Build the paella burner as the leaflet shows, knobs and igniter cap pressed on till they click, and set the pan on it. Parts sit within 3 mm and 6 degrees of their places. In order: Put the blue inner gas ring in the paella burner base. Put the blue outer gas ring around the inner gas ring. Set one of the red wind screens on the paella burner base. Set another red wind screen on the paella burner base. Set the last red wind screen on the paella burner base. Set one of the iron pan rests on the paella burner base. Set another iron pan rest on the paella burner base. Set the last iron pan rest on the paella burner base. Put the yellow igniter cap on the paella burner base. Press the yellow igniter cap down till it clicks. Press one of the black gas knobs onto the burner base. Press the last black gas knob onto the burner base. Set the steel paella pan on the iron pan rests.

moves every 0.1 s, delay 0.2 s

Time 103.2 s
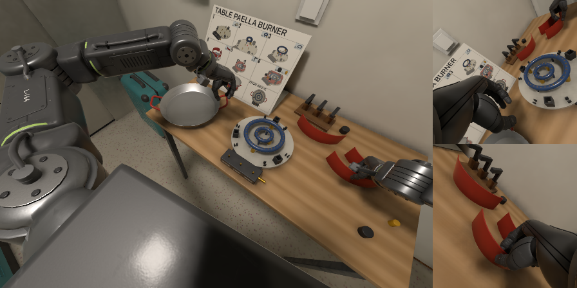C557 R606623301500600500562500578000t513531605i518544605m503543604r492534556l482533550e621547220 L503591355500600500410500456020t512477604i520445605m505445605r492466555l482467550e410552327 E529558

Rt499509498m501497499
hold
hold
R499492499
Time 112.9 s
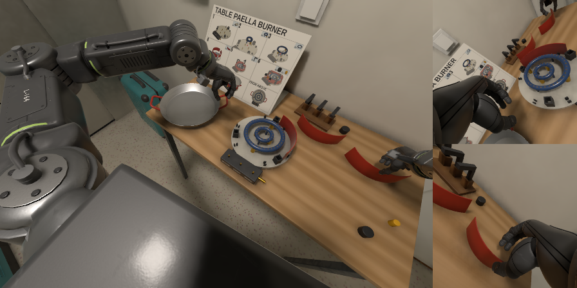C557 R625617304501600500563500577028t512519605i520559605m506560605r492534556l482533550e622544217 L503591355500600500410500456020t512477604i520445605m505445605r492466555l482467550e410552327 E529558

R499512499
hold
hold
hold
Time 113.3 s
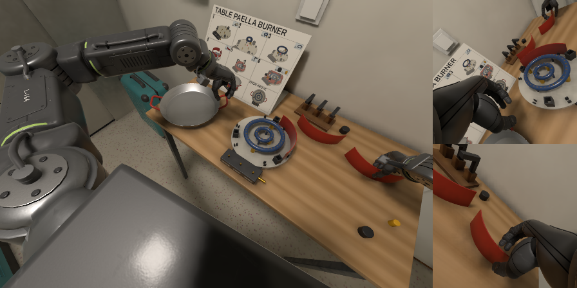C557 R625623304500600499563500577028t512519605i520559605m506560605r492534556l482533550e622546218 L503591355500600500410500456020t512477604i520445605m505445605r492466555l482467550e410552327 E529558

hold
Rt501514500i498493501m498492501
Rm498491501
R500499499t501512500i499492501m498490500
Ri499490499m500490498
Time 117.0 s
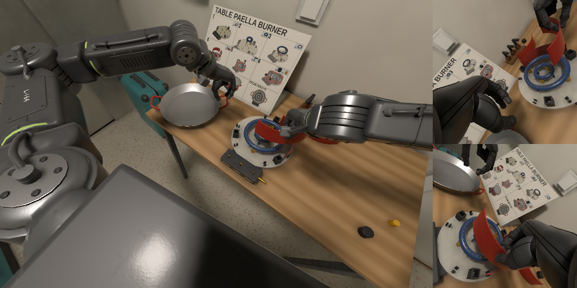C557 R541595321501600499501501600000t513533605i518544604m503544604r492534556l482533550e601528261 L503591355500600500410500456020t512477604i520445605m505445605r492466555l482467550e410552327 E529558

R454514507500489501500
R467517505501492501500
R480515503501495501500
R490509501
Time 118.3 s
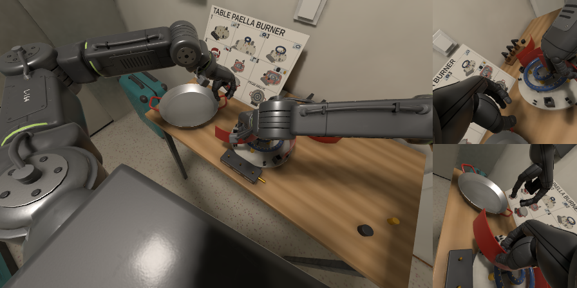C557 R518602325500600500482500598000t513533605i518544604m503544604r492534556l482533550e588534273 L503591355500600500410500456020t512477604i520445605m505445605r492466555l482467550e409552329 E529558

B493534447
B492539439
B491543433
B491547428
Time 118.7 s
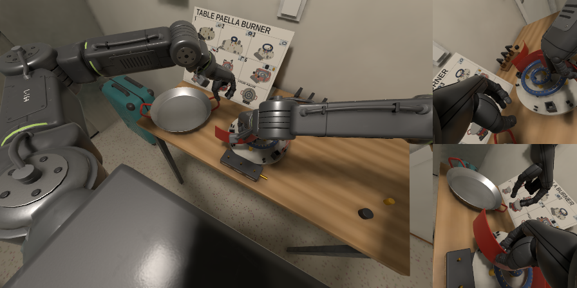C557 R518602325500600500482500598000t513533605i518544604m503544604r492534556l482533550e589534274 L503591355500600500410500456020t512477604i520445605m505445605r492466555l482467550e410552327 E529558

B491549425
B490550422
B490550422
B491550423
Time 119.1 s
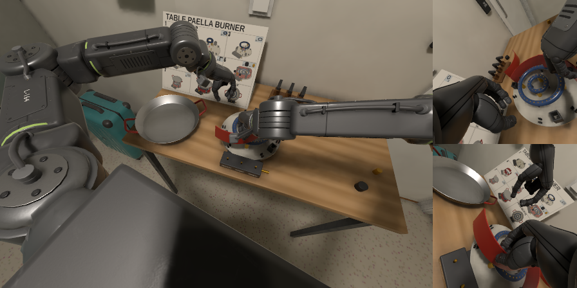C557 R518602325500600500482500598000t513533605i518544604m503544604r492534556l482533550e588534272 L503591355500600500410500456020t512477604i520445605m505445605r492466555l482467550e411552330 E529558

B491548425
B491545429
B491542435
B492538442
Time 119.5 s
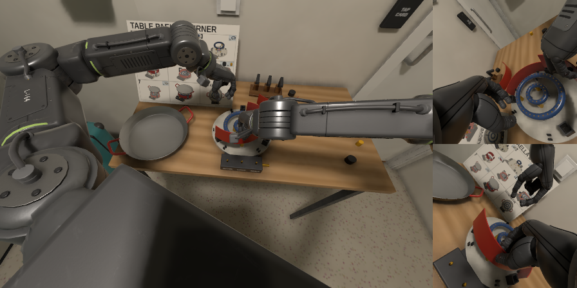C557 R519602325500600500482500598000t513533605i518544604m503544604r492534556l482533550e588534272 L504592355500600499410500456020t512477604i520445605m505445605r492466555l482467550e411552330 E529558

B493533449
B494527458
B495520467
B497514477
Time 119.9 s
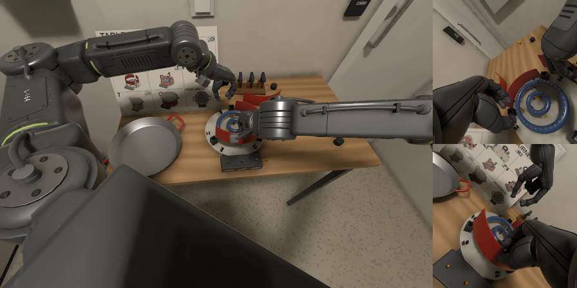C557 R519602325500600500482500598000t513533605i518544604m503544604r492534556l482533550e589534272 L504591355500600500410500456020t512477604i520445605m505445605r492466555l482467550e411552329 E529558

B498508488
hold
hold
hold
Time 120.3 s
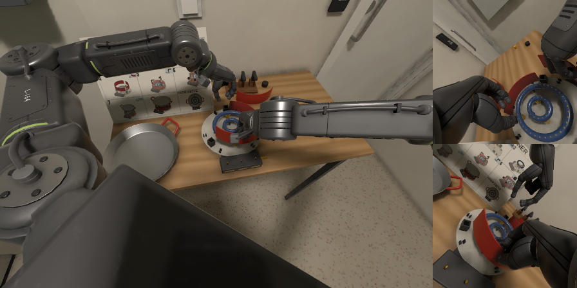C557 R519602325500600500482500598000t513533605i518544604m503544604r492534556l482533550e590534273 L504591355500600500410500456020t512477604i520445605m505445605r492466555l482467550e411552327 E529558

hold
hold
R498510499500498499500
R496520498501496498500
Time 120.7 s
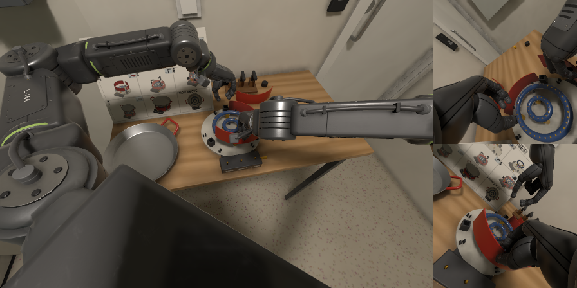C557 R518602325500600500482500598000t513533605i518544604m503544604r492534556l482533550e589534274 L503591355500600500410500456020t512477604i520445605m505445605r492466555l482467550e410552327 E529558

R495526498501495498500
R495524498501495498500
R497517498
R498508498
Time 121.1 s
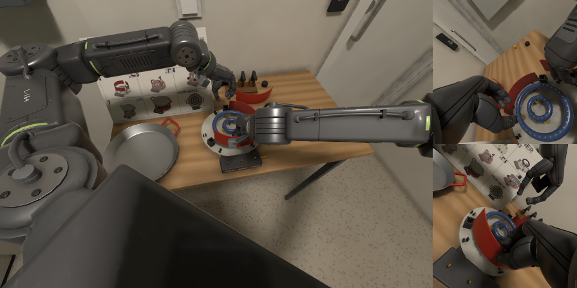C557 R517609325502600500478500598000t513533605i518544604m503544604r492534556l482533550e588539275 L503591355500600500410500456020t512477604i520445605m505445605r492466555l482467550e410552327 E529558

hold
hold
hold
R500502499
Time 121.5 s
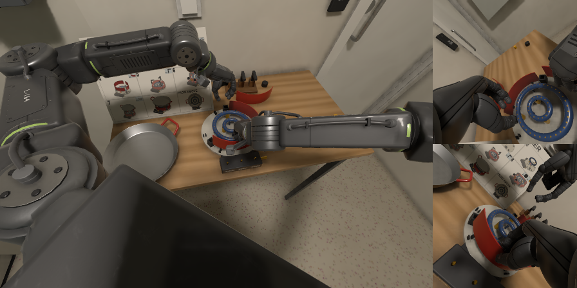C557 R516612325503600501476500597000t513533605i518544604m503544604r492534556l482533550e587541276 L503591355500600500410500456020t512477604i520445605m505445605r492466555l482467550e410552327 E529558

R501503499500500501500
R501505499
R501506499
R500506499
R500507499
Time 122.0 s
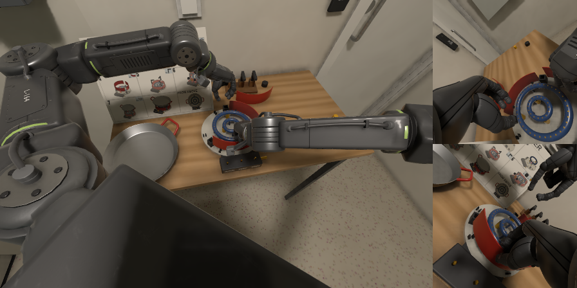C557 R517614325502600500476500597000t513533605i518544604m503544604r492534556l482533550e587542276 L503591355500600500410500456020t512477604i520445605m505445605r492466555l482467550e410552327 E529558

R500507498e499503501
R501507498e499503501
R501508499e499504501
R500509499
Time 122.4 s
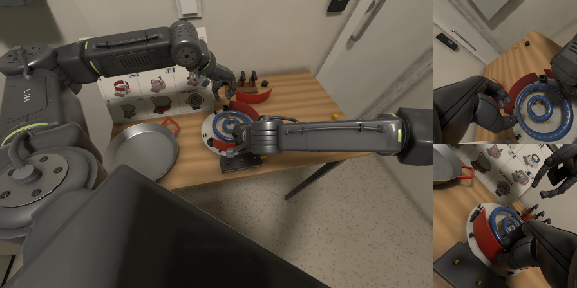C557 R517616325503600500476500597000t513533605i518544604m503544604r492534556l482533550e587543276 L503591355500600500410500456020t512477604i520445605m505445605r492466555l482467550e410552327 E529558

R500508499
hold
hold
hold
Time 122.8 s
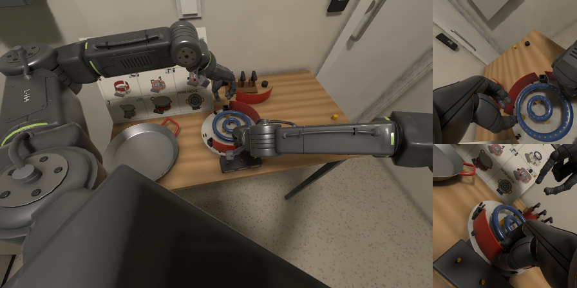C557 R516619325502600501476500597000t513533605i518544604m503544604r492534556l482533550e587545277 L503592355500600500410500456020t512477604i520445605m505445605r492466555l482467550e410552327 E529558

Rt497487500i500508500m500510501
Rt498486498i499508500m500508499
Rt499487498m500508499
Rt499491499i500509501m500507501
Rt499499500i501505501m500504502
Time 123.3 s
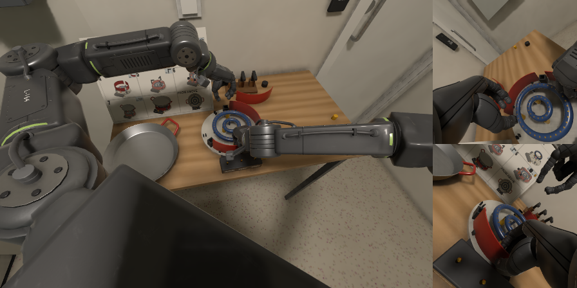C557 R516619325502600500476500597017t511521604i517551604m503551603r492534556l482533550e587545277 L503592355500600500410500456020t512477604i520445605m505445605r492466555l482467550e410552327 E529558

Rt499502501i501502501m500502502
Rt500504501
hold
hold
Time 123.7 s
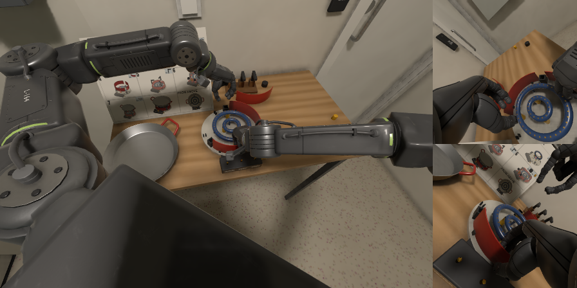C557 R516619325502600501476500597021t510521604i518555605m503555605r492534556l482533550e587545277 L503592355500600500410500456020t512477604i520445605m505445605r492466555l482467550e410552327 E529558

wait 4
R501499498
hold
hold
hold
R501490499 L506494504500495500500t500503500i500497500m500496500
R501480499 L513491510500488500500t500504500i500496500
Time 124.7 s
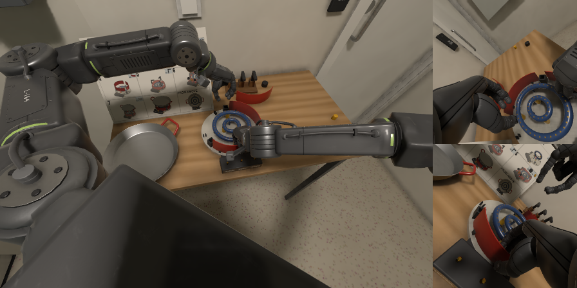C557 R517619325502600501476500597020t510522604i518555605m503555605r492534556l482533550e587545277 L503592355500600500410500456020t512477604i520445605m505445605r492466555l482467550e410552327 E529558

R503469498 L522494518500480500500m500496500
R508463496500501500500e509473491 L529500525501473500500
R526461491500502500500e521471480 L536509531501467500500
R546463485500503500500e536470465 L540515535501462500500
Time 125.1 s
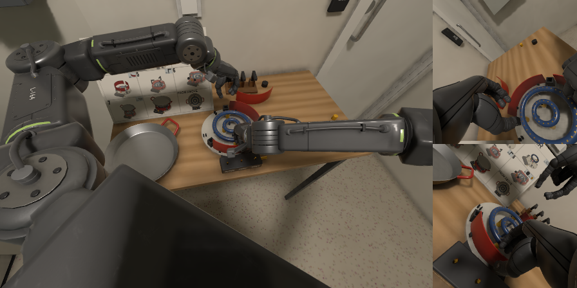C557 R517612325502600501476500597020t510522604i518555605m503555605r492534556l482533550e589540275 L508590360500600499418499443027t512480604i520441605m505441605r492466555l482467550e417552331 E529558

R563468480500504501500e547475451 L543520537501460500500e564505522
R572473476500504501500e550480440 L544522538502459500500e570496518
R576477475500504501500e548485433 L544523538502459500500e576487514
R578480474499504500500 L543524538502459501500e582484508
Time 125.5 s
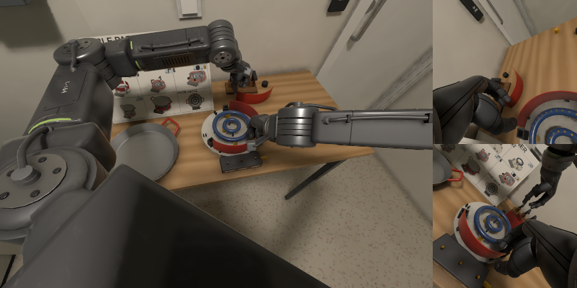C557 R535599319502600501481499598020t510522604i518555605m503555605r492534556l482533550e602531260 L523597373500600498454498411028t512481604i520441605m505440605r492466555l482467550e437553339 E529558

R579482474499505500500 L540526537503461501500e585485501
R579483474499505500500 L536527534503465501500e583490493
R579483474500505500500 L528527527503472500500e572499489
R578484475500505501500 L521525520503479500500e557509486
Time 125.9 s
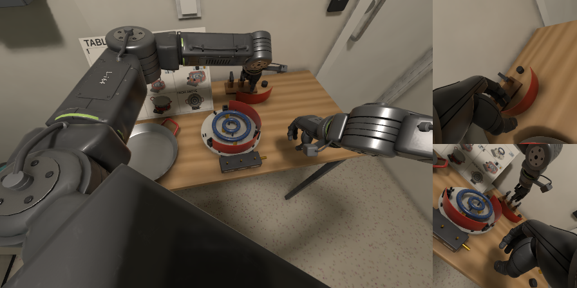C557 R558593312501600501485499599020t510522604i518555605m503555605r492534556l482533550e615528235 L535605384499600497493497400028t512481604i520441605m505440605r492466555l482467550e464549340 E529558

R575489476499505501500 L512518511e537511490
R569494478499504500500 L505510505502494499500e518507494
R556502481499503500500
R542508485500503500500
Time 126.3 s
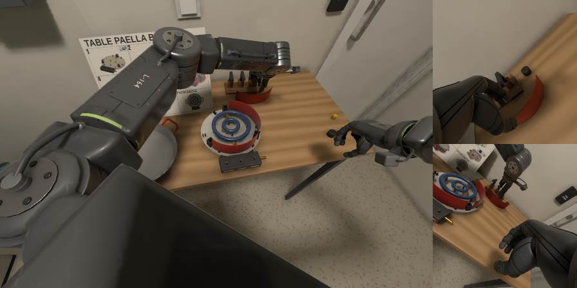C557 R584589304500600501490499600020t510522604i518555605m503555605r492534556l482533550e619531212 L542613391499600499515499401028t512481604i520441605m505440605r492466555l482467550e478551337 E529558

R526508491
L499499500500500500500
R503502498499500499500
hold
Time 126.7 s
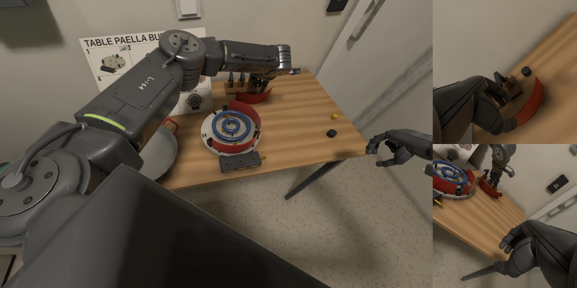C557 R597591299499600501493499600020t510522604i518555605m503555605r492534556l482533550e620536204 L542613392500600500516500401028t512481604i520441605m505440605r492466555l482467550e478551337 E529558

L498499499
hold
hold
R499499500
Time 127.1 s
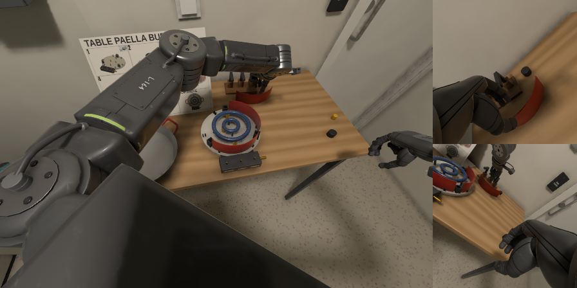C557 R598591299500600500493500600020t510522604i518555605m503555605r492534556l482533550e620536204 L542613391500600500516500401028t512481604i520441605m505440605r492466555l482467550e478551337 E529558

hold
L498500500
hold
hold
L498499499
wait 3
L498504499
L498509499500499500500
L498517499
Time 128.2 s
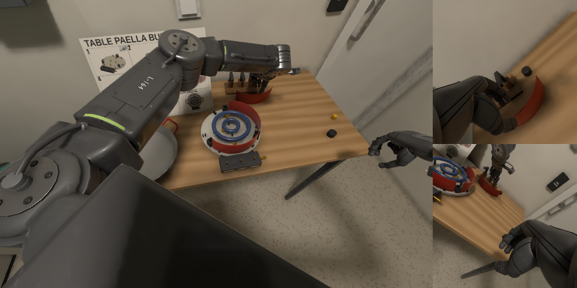C557 R598591299500600500493500600020t510522604i518555605m503555605r492534556l482533550e620535205 L542614392500600500516500401028t512481604i520441605m505440605r492466555l482467550e478551337 E529558

L499521499
L499522499
L498518499
L498512499
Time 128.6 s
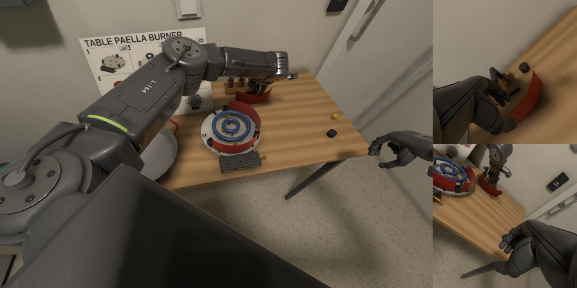C557 R598591299500600500493500600020t510522604i518555605m503555605r492534556l482533550e620535205 L542621391499600500517500402028t512481604i520441605m505440605r492466555l482467550e479555336 E529558

hold
hold
L499500499
hold
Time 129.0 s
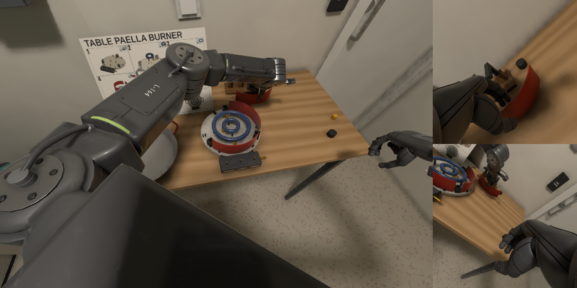C557 R598591299500600500493500600020t510522604i518555605m503555605r492534556l482533550e620535205 L542623391500600500517500402028t512481604i520441605m505440605r492466555l482467550e480557336 E529558

hold
Lt501487500i498507500m498508501
Li498507501m498509501
Lt501488500i498507500m498510500
Li499508500m500511498
Li499510499m500508498
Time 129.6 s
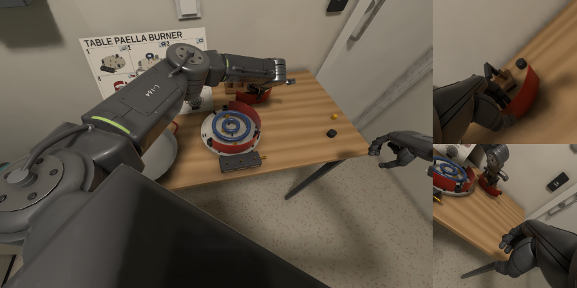C557 R598591299500600500493500600020t510522604i518555605m503555605r492534556l482533550e620535205 L542623391500600500517500402012t513471605i519446606m504447606r492466555l482467550e480557336 E529558

hold
Lm500503498
Lt500497500i500502499m500504498
Lt499496499i500502498m500505497
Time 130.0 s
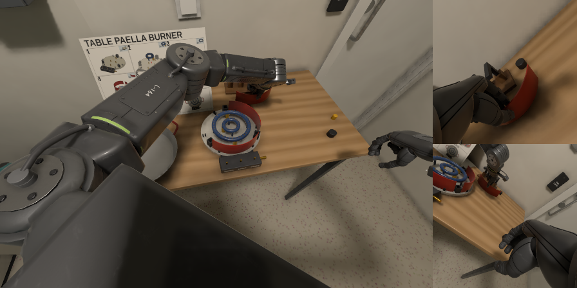C557 R598591299500600500493500600020t510522604i518555605m503555605r492534556l482533550e620535205 L542623391500600500517500402001t513468605i518455605m503455605r492466555l482467550e480557336 E529558

Lt499494498
Lt499493497i500502498
Lt499492497i500504498
hold
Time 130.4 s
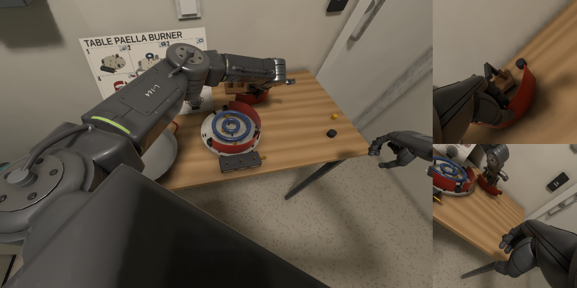C557 R598591299500600500493500600020t510522604i518555605m503555605r492534556l482533550e620535205 L542623391500600500517500402000t513468605i518455604m503457603r492466555l482467550e480557336 E529558

hold
L499491499
L497482499500501500500
L493473496500506499500
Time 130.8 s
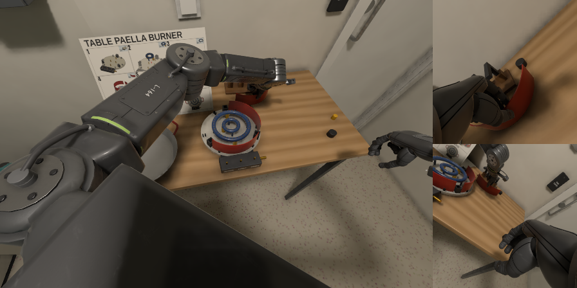C557 R598591299500600500493500600020t510522604i518555605m503555605r492534556l482533550e620535205 L542623391500600500517500402000t513468604i518455604m503457603r492466555l482467550e480556336 E529558

L487467492500513499500e467476511
Re500500502 L478464487500522500500e451471513
L471462483500530500500
L466463480499535500500
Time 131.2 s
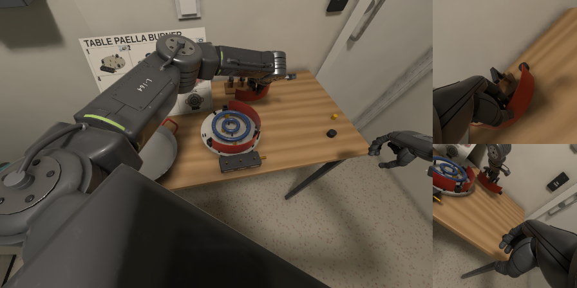C557 R598591299500600500493500600020t510522604i518555605m503555605r492534556l482533550e620536204 L539614390500600500508500400000t513468604i518455604m503457603r492466555l482467550e470549339 E529558

L463464479499538500500
L462466478499539500500
L463469478500540500500e436486491
L463476477500540500500
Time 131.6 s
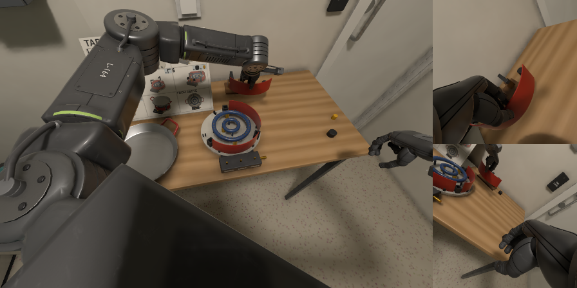C557 R598591299500600500493500600020t510522604i518555605m503555605r492534556l482533550e620535205 L529602384500600500469500405000t513468604i518455604m503457603r492466555l482467550e446542340 E529558

L463484477500540500500
L463492478499540500500
L464499478499540500500
L464503478499540499500
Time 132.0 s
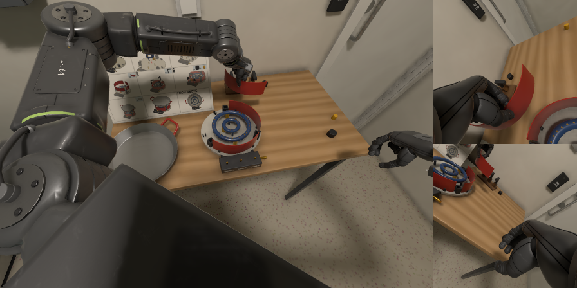C557 R598591299500600500493500600020t510522604i518555605m503555605r492534556l482533550e620535205 L515595376500600501426500433000t513468604i518455604m503457603r492466555l482467550e427540336 E529558

L464505478500539499500
L463506478500539499500
L463507478500540500500
L464511478499540500500
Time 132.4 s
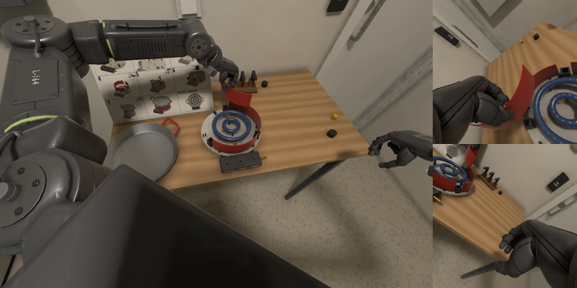C557 R598591299500600500493500600020t510522604i518555605m503555605r492534556l482533550e620535205 L505596369500600501406500466000t513468604i518455604m503457603r492466555l482467550e414544330 E529558

L465515478499539500500
L468522480499535499500e490508494
L473528483499530499500
L482531489500520500500
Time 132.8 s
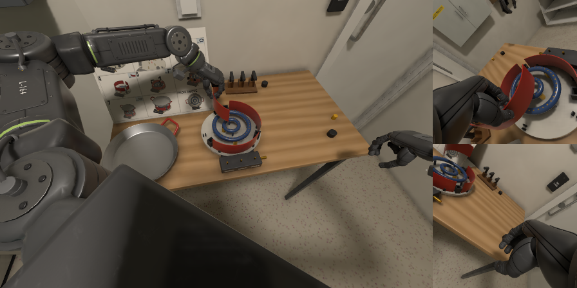C557 R598591299500600500493500600020t510522604i518555605m503555605r492534556l482533550e621535205 L493600363500600501401500511000t513468604i518455604m503457603r492466555l482467550e408548326 E529558

L490529494500511500500
L496520497
hold
hold
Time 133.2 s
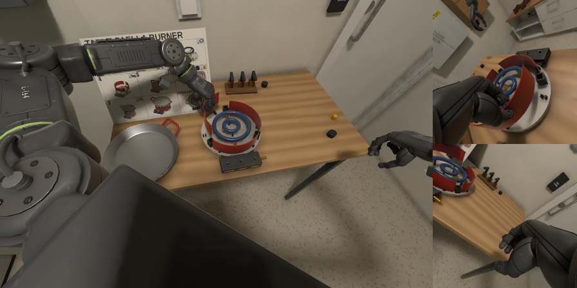C557 R598592299500600500493500600020t510522604i518555605m503555605r492534556l482533550e621536205 L487611359501600501406501533000t513468604i518455604m503457603r492466555l482467550e408551326 E529558

hold
hold
hold
hold
L501500499
